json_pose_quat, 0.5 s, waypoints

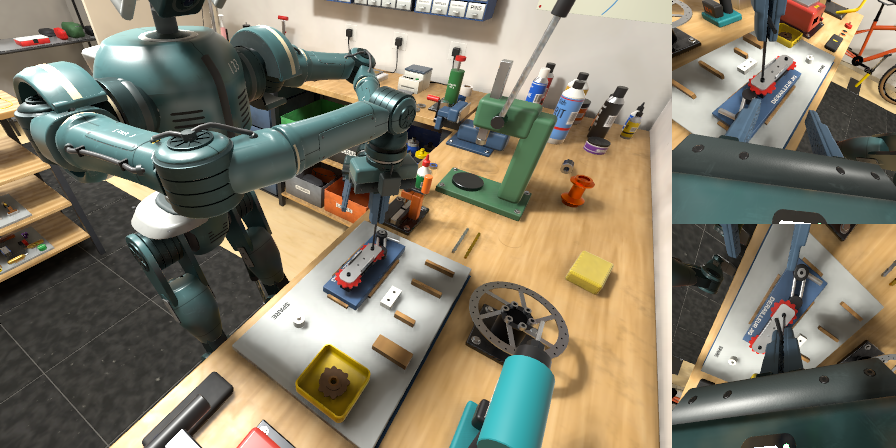R 458 76 151, 1 -1 -100, 67 74 0, 3. L 385 139 100, 34 -81 -47, -92 -39 0, 60. Base. Camera 678 -404 557, -42 65 -64, 82 57 3
{"right": {"position": [0.458, 0.076, 0.151], "rotation": [0.004, 0.360, 0.933, -0.001], "gripper": 0.003}, "left": {"position": [0.385, 0.139, 0.100], "rotation": [0.284, 0.716, -0.473, 0.428], "gripper": 0.060}, "base": [0.000, 0.000, 0.000]}

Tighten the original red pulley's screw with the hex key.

{"right": {"position": [0.458, 0.075, 0.151], "rotation": [0.002, -0.219, 0.976, -0.004], "gripper": 0.000}, "left": {"position": [0.385, 0.139, 0.099]}}
